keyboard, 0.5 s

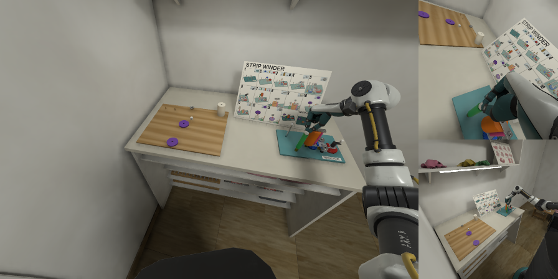R 412 448 491, -12 99 -6, -51 -1 86, 0, tips 15 40 124, 17 51 125, 6 44 66, -10 42 59, -22 40 53. Base. Head -8 43. Camera 598, 0 72 69, 100 -1 0

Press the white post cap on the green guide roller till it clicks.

> r11 w1
